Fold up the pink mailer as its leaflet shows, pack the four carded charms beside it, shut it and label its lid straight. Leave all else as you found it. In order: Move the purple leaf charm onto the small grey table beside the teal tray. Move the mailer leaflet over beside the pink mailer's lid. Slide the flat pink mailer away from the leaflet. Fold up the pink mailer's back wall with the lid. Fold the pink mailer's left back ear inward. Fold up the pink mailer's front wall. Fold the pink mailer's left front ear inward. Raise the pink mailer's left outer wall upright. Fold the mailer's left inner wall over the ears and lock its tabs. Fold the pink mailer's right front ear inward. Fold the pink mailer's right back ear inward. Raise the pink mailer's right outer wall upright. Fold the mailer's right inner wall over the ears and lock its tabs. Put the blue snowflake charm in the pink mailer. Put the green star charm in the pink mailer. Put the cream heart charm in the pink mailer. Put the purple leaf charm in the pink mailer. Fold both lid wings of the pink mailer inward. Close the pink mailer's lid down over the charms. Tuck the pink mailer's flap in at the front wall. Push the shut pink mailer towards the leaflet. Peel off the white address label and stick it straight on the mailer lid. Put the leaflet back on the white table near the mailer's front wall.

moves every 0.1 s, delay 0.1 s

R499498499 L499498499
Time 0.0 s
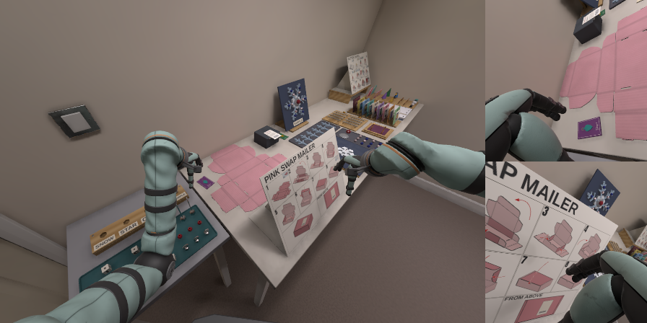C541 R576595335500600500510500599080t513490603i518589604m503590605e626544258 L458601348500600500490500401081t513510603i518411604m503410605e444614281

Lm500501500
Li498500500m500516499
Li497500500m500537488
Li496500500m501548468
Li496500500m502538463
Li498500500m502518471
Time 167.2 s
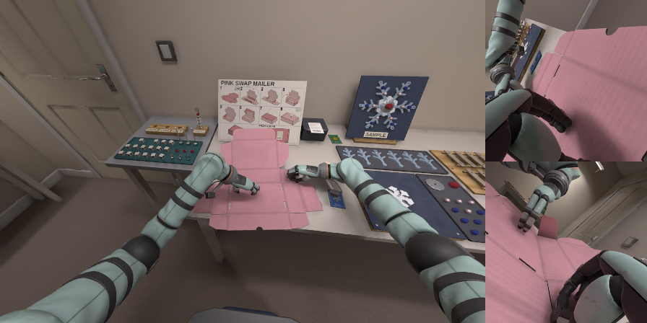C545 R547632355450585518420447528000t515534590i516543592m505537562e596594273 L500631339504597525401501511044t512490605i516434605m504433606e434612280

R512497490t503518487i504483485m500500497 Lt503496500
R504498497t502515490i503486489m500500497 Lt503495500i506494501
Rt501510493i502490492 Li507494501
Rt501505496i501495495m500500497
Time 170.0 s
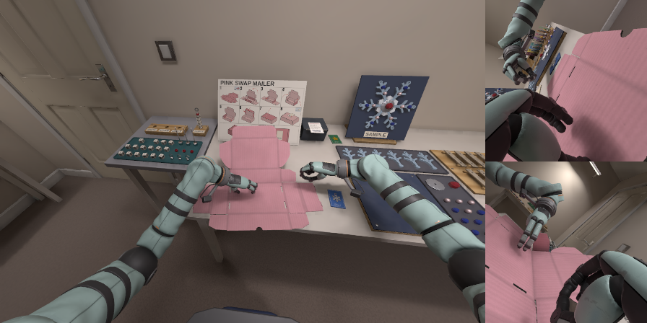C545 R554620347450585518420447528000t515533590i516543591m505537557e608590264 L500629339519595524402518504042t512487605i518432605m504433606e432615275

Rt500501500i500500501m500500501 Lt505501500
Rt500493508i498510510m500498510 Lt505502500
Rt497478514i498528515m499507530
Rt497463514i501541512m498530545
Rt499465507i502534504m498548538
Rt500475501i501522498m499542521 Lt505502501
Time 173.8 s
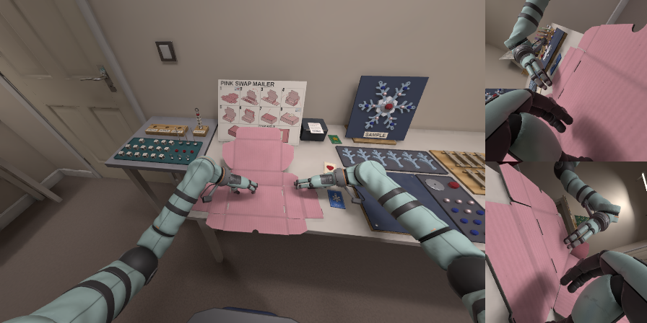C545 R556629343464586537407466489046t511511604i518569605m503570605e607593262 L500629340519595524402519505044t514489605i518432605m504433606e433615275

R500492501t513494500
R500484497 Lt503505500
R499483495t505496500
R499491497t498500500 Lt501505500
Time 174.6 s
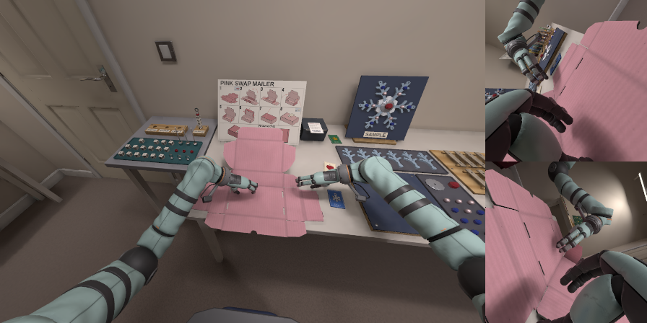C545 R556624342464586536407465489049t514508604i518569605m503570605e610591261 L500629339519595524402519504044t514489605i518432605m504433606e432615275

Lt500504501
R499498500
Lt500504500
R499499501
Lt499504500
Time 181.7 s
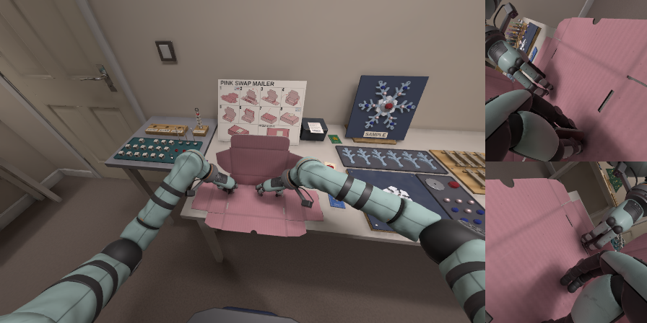C545 R522631337502597525401499513047t513510605i518569605m503570605e598585277 L484630341503597525401500512000t512467605i518457605m503457605e423611279

Lt503485495i499505498
hold
hold
R500503500t500504500i501497501m500495500
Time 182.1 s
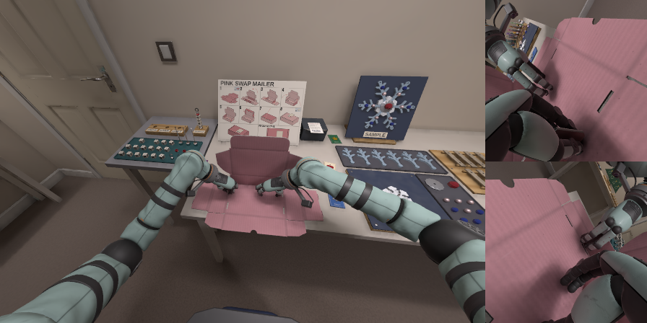C545 R522631337501597525401498513047t512510605i517569605m503570605e598585277 L484631341503597525401500512000t512468605i518457604m503457605e423611279

R500494500i501496500
R504487500499498501500t500505500m500495500 Lt502484494i499506497m501506497
R510483499498498505500t500504500i499496499m500495500
R516488499497498508500t500504500i499495500m500495500
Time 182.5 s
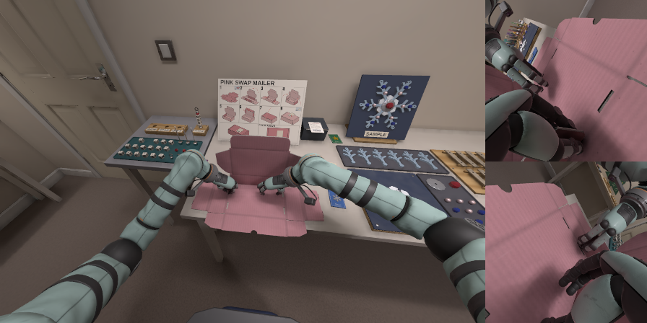C545 R524627336500597523401497511039t513514605i518566605m503565605e600583277 L484630340503597525401500512000t512468605i518457604m503457605e423611278

R521495500496497510500t500504500m500495500 L499506501
R523498500496497511500t500504500i500496500m500495500
R523498500496498512500t500504500i500495500m500495500
R523499501496498511500t500505500i500495500m500495500
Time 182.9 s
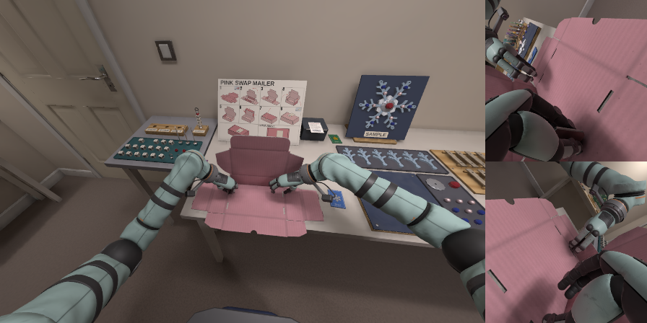C545 R532625336484597518402482508029t513518605i518561605m503559605e605584272 L484630340503597525401500512000t512468605i518457604m503457605e423611278

R521500501496498511500t500505500i500495500m500495500
R520502503496498511500t500505500i500495500m500495500
R519505505496498511500t500505500i500495500m500495500
R517506506497498512500t500505500i500495500m500495500
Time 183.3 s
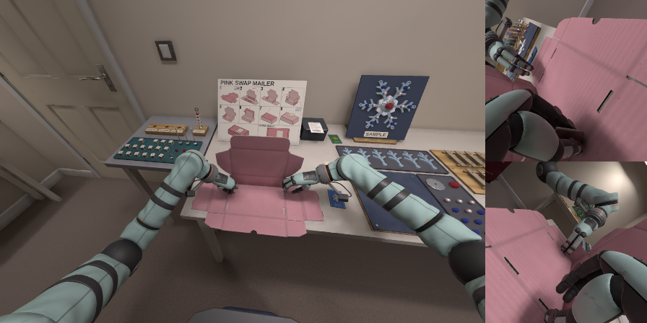C545 R542625337467594511406466506018t513523605i517555605m503553605e607587267 L484630340503597525401500512000t512468605i518457604m503457605e423611278

R516507507497499512500t500505500i500495500m500495500
R516507507496499511500t500505500i500495500m500495500
R515507508496499510500t500505500i500495500m500495500
R508506513t500505500i500494500m500495500e479505514
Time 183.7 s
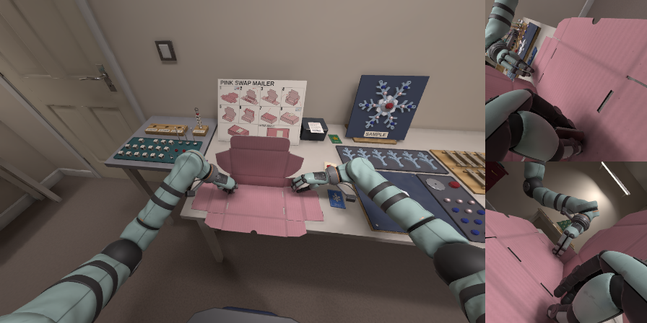C545 R549628339450586505414450506007t513529605i517549606m503547605e604591267 L484630340503597525401500511000t512468605i518457604m503457605e423611278

R501505517500500501500t500505500i500494500m500495500e475503518
R498504518502500499500t500506500i500494500e475500518
R497502519504500499500t500508498i500494498m500497499e477498518
R495501518505500499500t501519492i499486494m500493497e478497516
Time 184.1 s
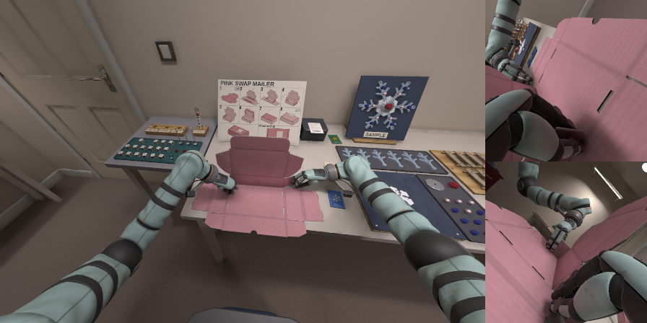C545 R550630347447585506416447505000t513535605i518544606m503542605e594593274 L484631341503597525401500512000t512468605i518457604m503457605e423611278

R492500517507500499500t501517493i499488495m500495497
R489499516507501499500t502518492i498489495m501495497
R486499514507501499500t502509497i498496498m501499499
R484499511506500499500t503512496i498492497m501498499
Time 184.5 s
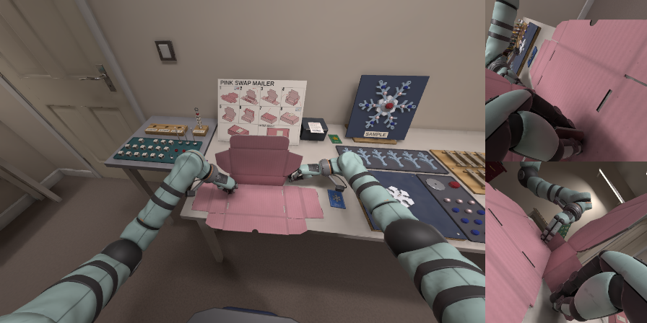C545 R546631354447584514415447500000t511538604i517542605m504540604e586591280 L484630340503597525401500511000t512468605i518457604m503457605e423611278

R482498509504500499500t505529484i499479489m501491495
R481499505t505528485i498480490m500491495
R482499503t503512495i499490496m500497498
R489499501t502502499i500498499m501500500
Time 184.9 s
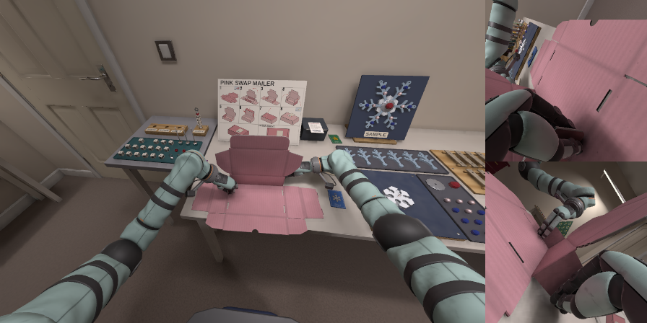C545 R539631358448583518415448498000t511541603i518540605m504540605e581590283 L484630340503597525401500511000t512468605i518457604m503457605e423611278

R498499499t501501499i500499500m499500500
R512498495t500497500i501500500m499501501
R525496491499500500500t500499499
R528495483496500500500
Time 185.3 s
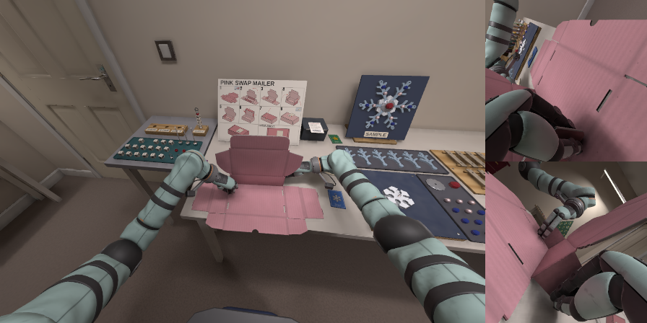C545 R541630357448584518415448498000t511538603i519543606m503541605e582591282 L484630340503597525401500511000t512468605i518457604m503457605e423611278

R526493476493501500500t500501499i500498499
R524489469491505500500
R521483464492509499500e546510457
R518479460493513497500
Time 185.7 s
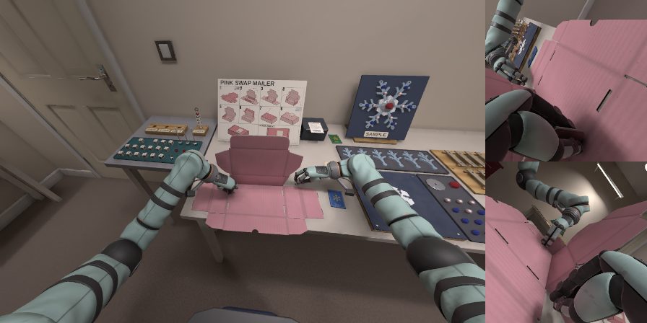C545 R553625343451586513414449511000t511538603i520542605m503541605e601596266 L484630340503597525401500511000t512468605i518457604m503457605e423611278

R514479461493514497500
R507486475496508499500
R501495492498502500500
R499499500i500499500
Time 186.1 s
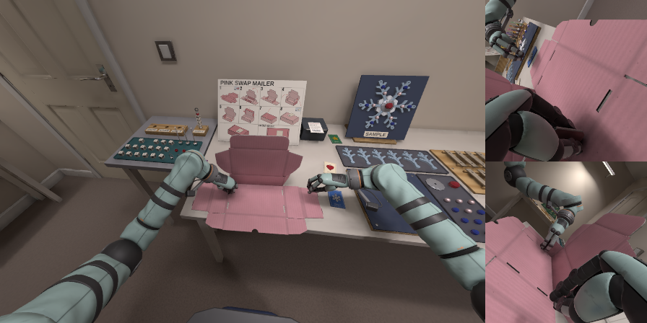C545 R557620333455588514415453525000t511538603i520542605m503541605e612595253 L484630341503597525401500511000t512468605i517457604m503457605e423611278

hold
hold
Rt500495501i500506501m500499499
Rt499482503i500521503m501493488
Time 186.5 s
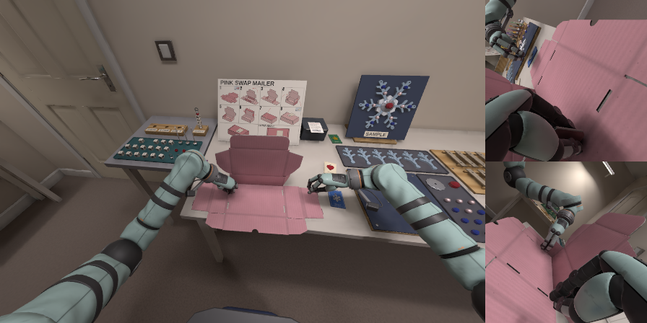C545 R557620332455588513415453525000t512538603i520543606m503541605e612595253 L484630340503597525401500511000t512468605i517457604m503457605e423611278

Rt497468503i498537501m502491472
Rt498458500i494541497m501497463
Rt500465498m500503470
Ri496515496m501505484
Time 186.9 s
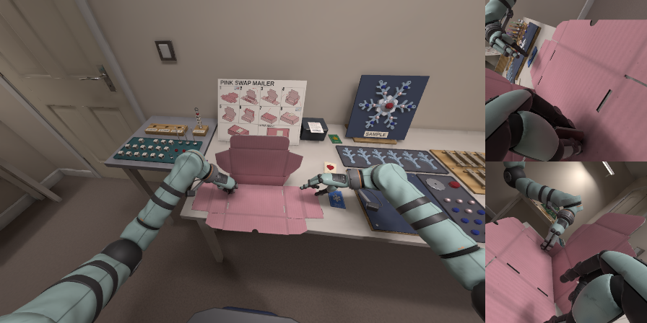C545 R557620332455588513415453525039t510505606i517580607m504533573e612595253 L484630340503597525401500511000t512468605i517457604m503457605e423611278

Rt502489498i498505498
Rm501500498
R498499499500502500500t501505501i499498501 Lt502488496i500505498m501504498
R492499493500508500500t500510499i499493501 L499503501499499500500t501496499i500502500m500501500
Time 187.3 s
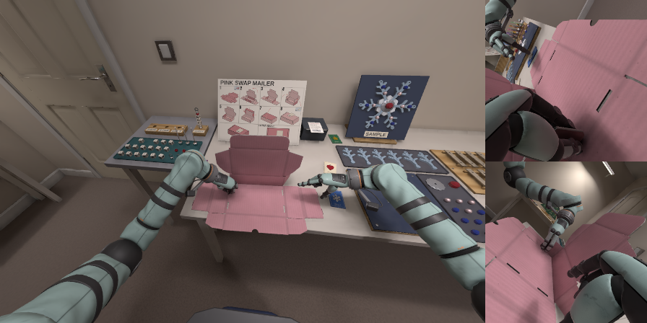C545 R557620332455588513415453525060t512489603i514588604m505537563e612595253 L484630340503597525401500511000t512468605i517457604m503457605e423611278

R485500486500515500500t501512496i499488494m500500499 L499500502499497500500t500501500i500499500m500499500
R482499483500518500500t500513489i499488491 L499498502t500501500i500498500m500499500
R481499482500518500500t501511487i500489486 L500497501t500502500i500498500m500498500
R481499482500518500500t501509493i500494495 L502497499t500502500i500497500m500498500
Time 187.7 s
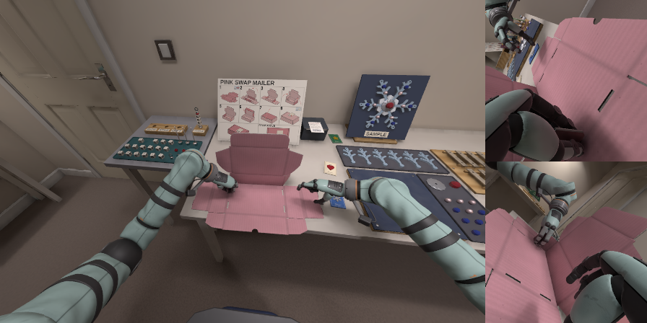C545 R550620326460589524425454546035t513507596i513572597m505537562e616597240 L484630341502597524400500509002t512470605i518455604m503455605e423610278

R481500481500518500500t500509498i501490498m500500498 L503497499t500505499i500494500m500492499
R481500481501518500500t500502498i500498498m500499500e492517480 L503497499t501509500i500487501m500487500
R480499482501518500500t500504499i501496498m500500499e478532478 L503498499t501514500i500482501m500487500
R481499483500518500500t500511497i501490496m500500498e467539478 L502499499t501517500i500480501m500485501
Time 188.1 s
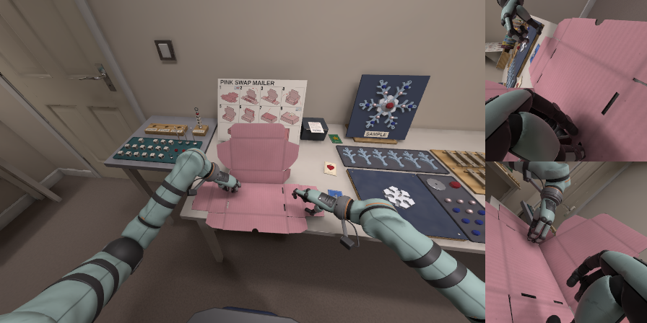C545 R543620319467588533438453563026t513513592i513566593m505536562e616600233 L486629341502597524400500509016t512476605i518447605m503446605e423610278

R482500484500518500500t500498499i500502499m500500501 L502500499t500518499i500480500m500483500
R482500484501519500500i499504499 L503500499i500484500m501485500
R481500484500519500500m500500502 L503499499t500508500i500488500
R481500483500519499500 L502499498i500492499e506502500
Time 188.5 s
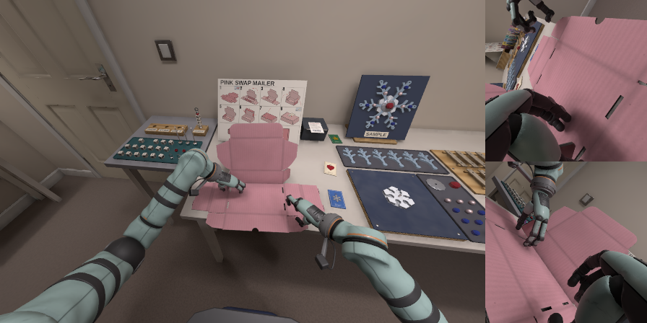C545 R536621312477588541458453577025t513513591i513566592m505536562e599618223 L487630341502597524400500509054t512494604i518425605m503428605e424610279

R482500483500519499500 L502499498i500495499
R482500484500518499500e444515476 L502499499i500500499
R481501485500518499500e457507482 L503499499i500503501
R478506489500515500500e471503491 L503499499i500504501
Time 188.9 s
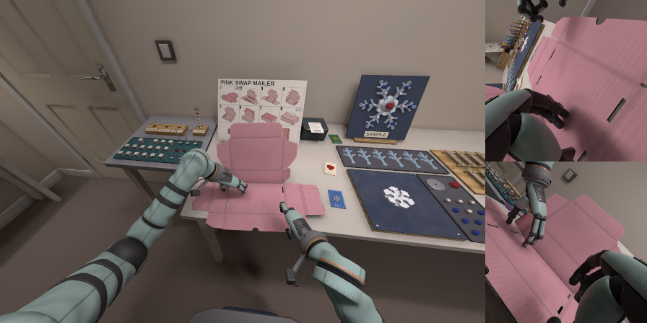C545 R528621306490588545481453586029t513511591i513568592m505536563e574628212 L488630341502597524400500509060t512496605i518420605m504426605e426611278

R477511495500510500500e482502499 L503499499i500503501
R480514500e494502507 L503500499i500502500
R483516503500501500500e505501513 L503500499i500502500
R491521503e518499514 L503502499
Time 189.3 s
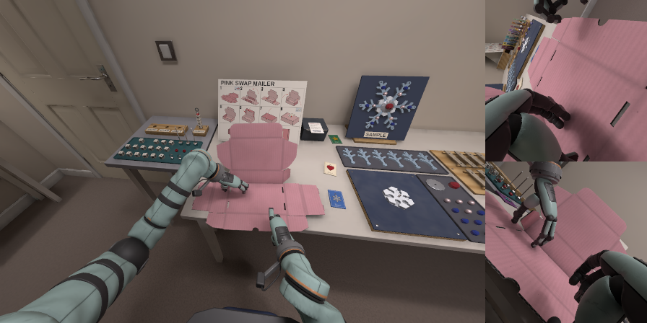C545 R519626304496588546492453588029t513511591i513568591m505536563e565629210 L490630341503597524400501509058t512496605i517425605m504426605e427611279

R498524502e521498510 L502504499
R501521502e514498504 L502506499i500499500
R501514503500500500500e506499503 L501508500i501498500
R501506510 L500510500i501496500
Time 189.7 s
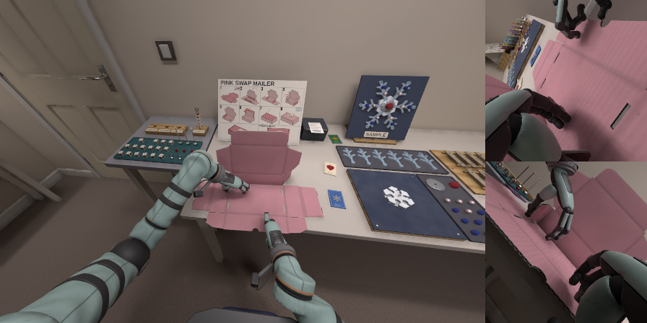C545 R517636306496588547492453588029t513511591i513568591m505536563e572629214 L490631341503597524400501509057t512496605i517428605m504426605e428612279

R502500516 L500512500
R502496514 L500513501i502495500
R501494509 Lt502499500i503494500
R500487505499500500500 Li503493500
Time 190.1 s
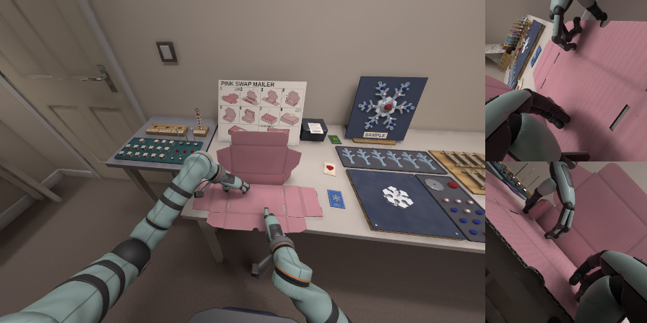C545 R518636312496588547492453588029t513511591i513568591m505536563e572629220 L491631341504597525400502509057t511497605i516428605m504426605e428612279

R501481503497500500500 Li503492500
R501479506496499500500e496500518 Lt503498500i504492500
R500478510496498499500t499501499e501498527 Li504491500
R501479513496497499500e501497529
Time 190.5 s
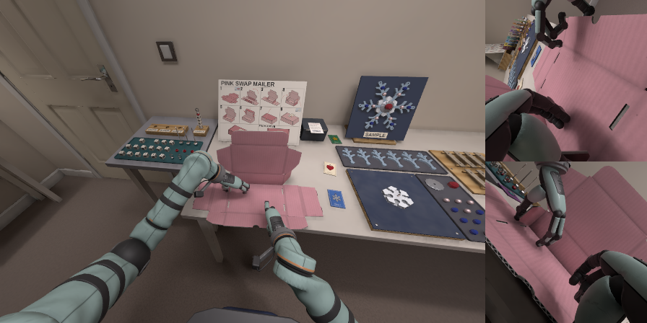C545 R518629314496590543491457590030t514509592i513568591m505536563e570629224 L491631341504597525400502509057t511496604i516427605m504426605e428612279

R501481516496496500500t498503498e503495530 Lt503499500i505490500
R501486519497495500500t499503498e505493528 Lt503499500
R501490522499494500500 L500513500i505490500
R501494523500494500500t500503498 Li506490500
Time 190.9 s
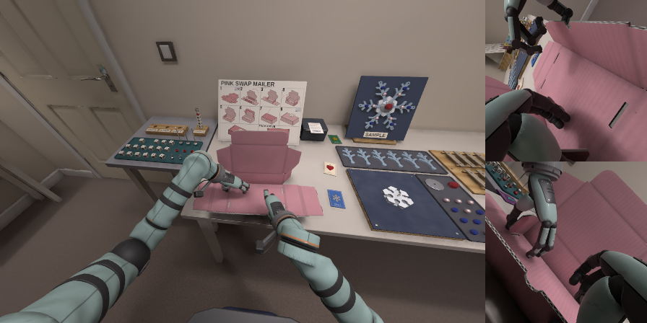C545 R518623320494592539485461591029t513510591i513568591m505536563e572627236 L490631342504597525400502509056t512495604i517426605m504426605e428612279

R502499523500494500500 Lt503500501i506490499
R502504523500494500500 Li506489499
R502506521500495500500t500502499 Li507489499
R501504514 Lt504501501i507490499
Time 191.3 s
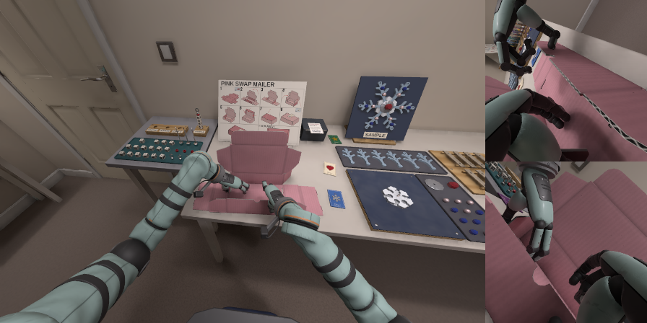C545 R518623330490592538476461589028t513512590i513568591m505536563e577623246 L490631342504597525400502508057t512495604i517425606m504426605e428612279

R501502506500499501500
Li507490498
R501501500500500500500t499500499 Lt502501500i504493499
R500497491500503500500 Lt501499500i501497500m500501500
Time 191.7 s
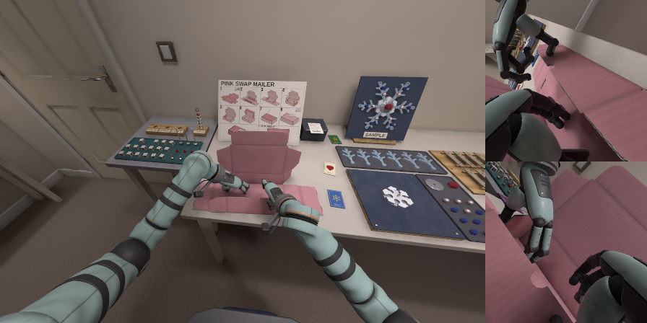C545 R518624331489592538476461589027t513513590i513568591m505536563e577622247 L490631342504597525400502508058t512495605i518422606m504426605e428612279

R500495481500506500500t499499500 Lt501493500i499504501m500503500
R500498475500507500500e490509479 Lt501486499i499508500m500505499
R500500475499507500500t499498500e492508480 Lt502485499i500509500
R500491479498506500500e489505490 Lt503487500m500502500
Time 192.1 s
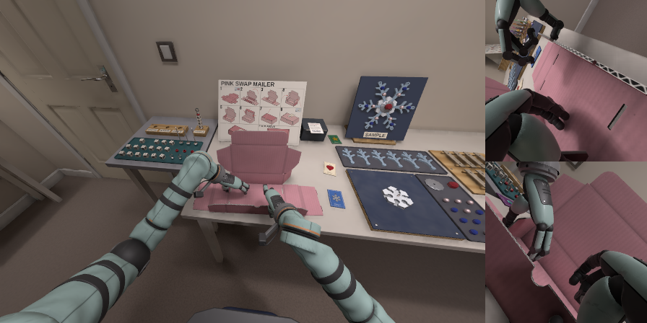C545 R518622322492592539483461590027t513512590i513568591m505536563e574625241 L490631341504597524400502509057t510495604i516422605m504429605e428612279

R500480485496504499500t500499500e487502502 Lt503491500i501508500m500499500
R500485493497502499500t501499500e491500506 Lt503496501i501507501m500498501
R500495499e497500503 Lt503499500i501506500m500497500
Re500500501 Lt503501500i501505500
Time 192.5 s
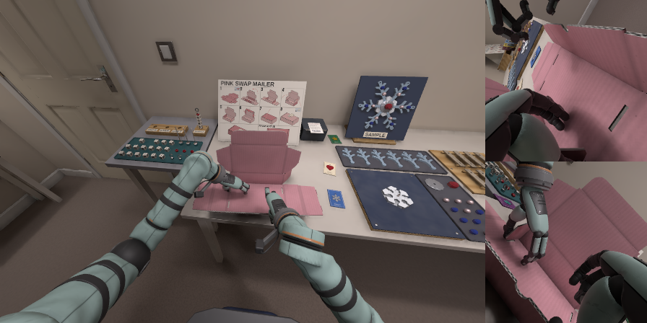C545 R518617316495593536487464592028t512511590i513568591m505536563e570626239 L491631341504597525400502509051t509491604i516424605m504429605e428612279

Lt503502501i501504501
Lt503502501i501503501m500499500
Lt503502501
Lt503503500m500499500
R500500502
hold
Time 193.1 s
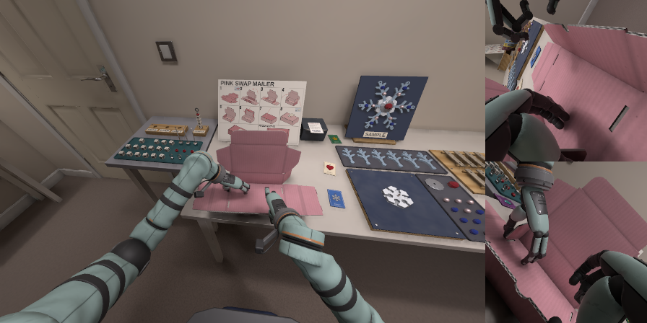C545 R518617316495593536487464592028t513511590i513568591m505536563e569626239 L491631341504597525400502509053t510491604i516425605m504427605e428612279

Li501502500
hold
Li501502501
Re511496508 Lt503504501
R499500501e529486523
Re540477534
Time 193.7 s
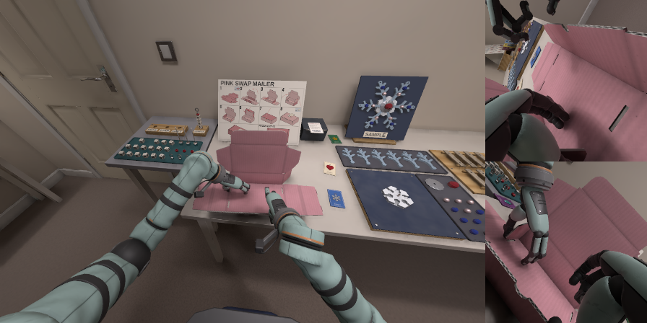C545 R518617316495593536487464592028t513511590i513568591m505536563e572625241 L491631341504597525400502509053t509491604i516424605m504426605e428612279

Re540471538
Re536466539
Re531461539
Re526457538
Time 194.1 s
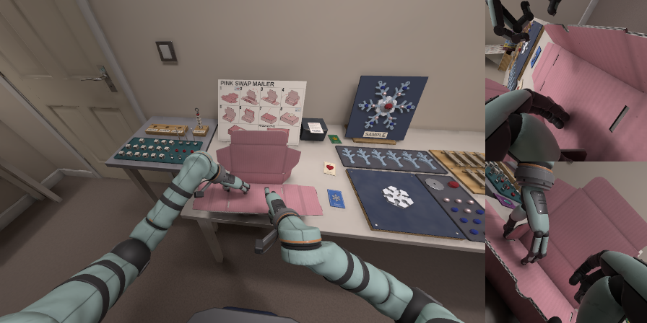C545 R518617316495593536487463592028t513511590i513568591m505536563e588613257 L491631341504597525400502509053t509491604i516425605m504426605e428612279

R499499501498500501500e519455536
R501497503493501500500e508467526
R502495504486503500500
R502495504482504500500e491494512
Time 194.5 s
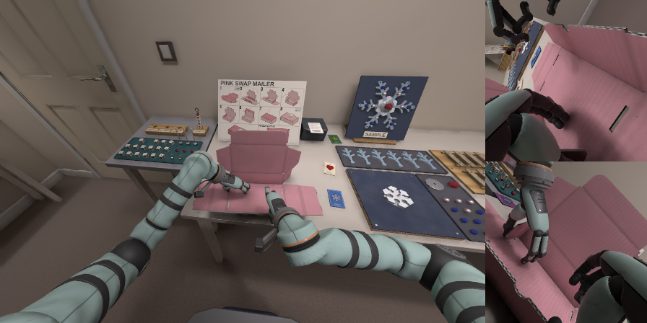C545 R518617316495594533488467594028t513511590i513568591m505536563e596596271 L491631341504597525400502509053t510491604i516425605m504426605e428612279

R501496504481505499500e490494513
R502497505482505499500
R502497504482504500500
R502497504481504500500
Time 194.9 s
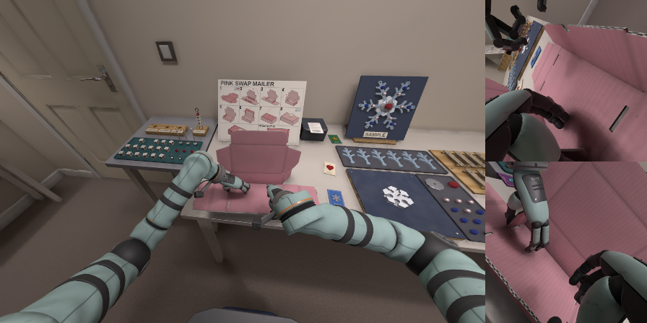C545 R519615317497600507495493600028t513511590i513568591m505536563e592594276 L491631341504597525400502509053t510491604i517425605m504426605e428612279

R502497504482505499500
R502497504482505499500
R502498504482504500500
R502498505482504500500
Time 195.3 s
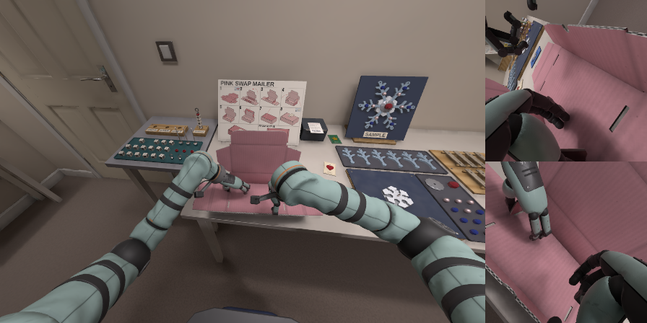C545 R521614317498598479502521598028t513511590i513568591m505536563e589588282 L491631341504597525400502509053t510491604i516425605m504426605e428612279

R503498504482504499500
R502498503488503499500
hold
hold
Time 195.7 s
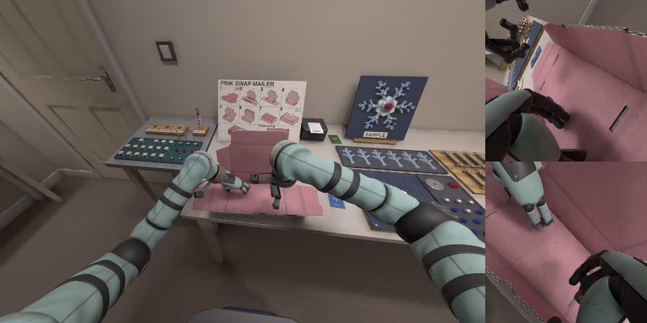C545 R522613318496590457508543590028t513511590i513568591m505536563e588581286 L491631341504597524400502509053t510491604i517425605m504426605e428612279

hold
Rt500499502i500501503m500500502
Rt502495508i501507509m499502514
Rt501488513i502515513m498518534
Rt499482511i503516510m499538540
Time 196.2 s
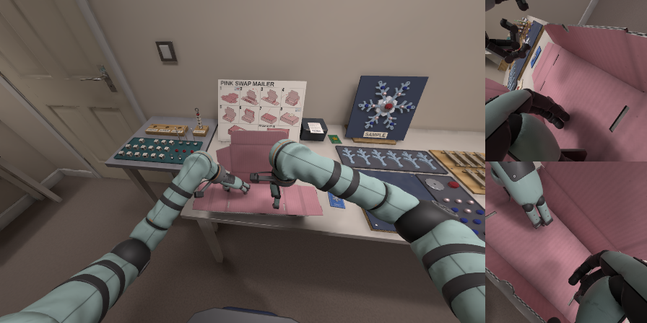C545 R522613318496590457508543590031t513510593i513570595m505536566e588580286 L491631341504597524400502509053t510491604i517425605m504426605e428612279

Rt500484506i504513504m499547529
Rt499489501m500539511
hold
Ri501501500m500510499
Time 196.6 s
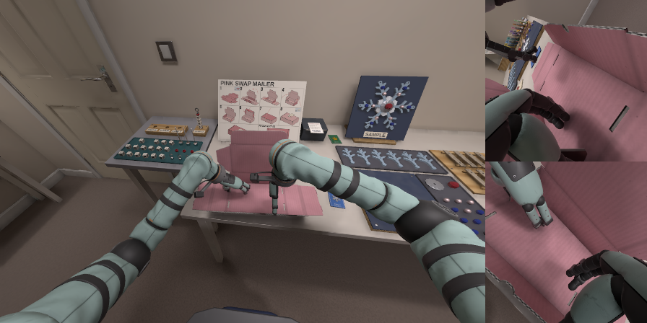C545 R522613318496590457508543590080t514491604i517588604m503580606e588580286 L491631341504597524400502509053t510491604i517425605m504426605e428612279

hold
hold
R500514503499499500500
R500527506
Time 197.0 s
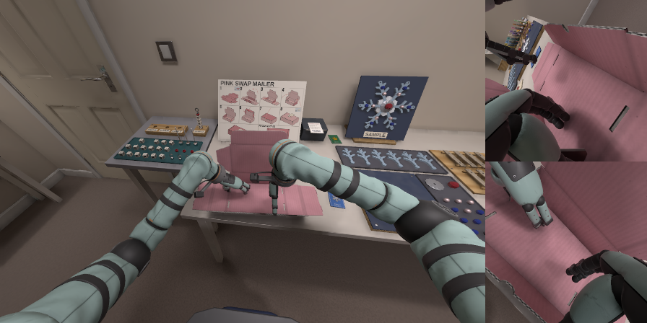C545 R522613318496590457508543590080t513490603i518589604m503589605e588580286 L491631341504597524400502509053t510491604i517425605m504426605e428612279

R501528508500499500500e493525490
R501521510501498500500
R501512512
R500504514500500500500
